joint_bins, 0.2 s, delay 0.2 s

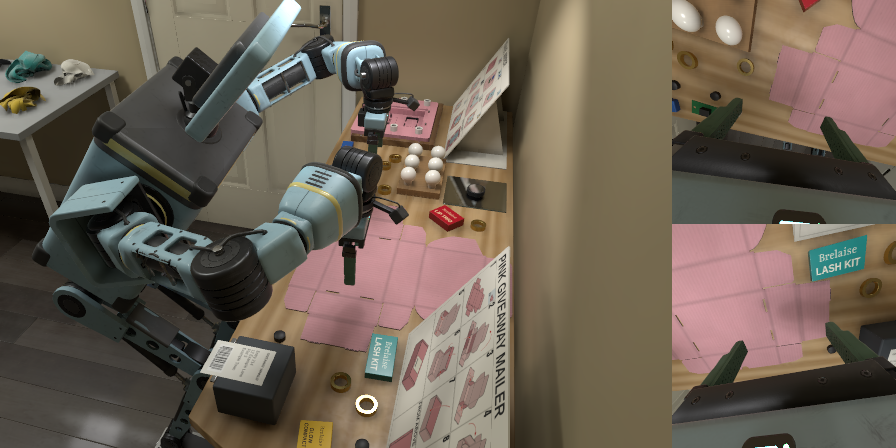R joints 143 34 -90 101 -75 96 -111, 510 -140 145, 0 0 -100, -1 -100 0, 110. L joints 150 48 -94 105 -71 99 -123, 500 240 175, 0 0 -100, 0 -100 0, 110. Torso joints 253. Base. Camera 627 -961 844, -15 79 -59, 98 19 0

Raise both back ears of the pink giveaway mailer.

123 129 125 119 122 126 120 159 119 116 126 112 120 123 119 158 128 128 128 128
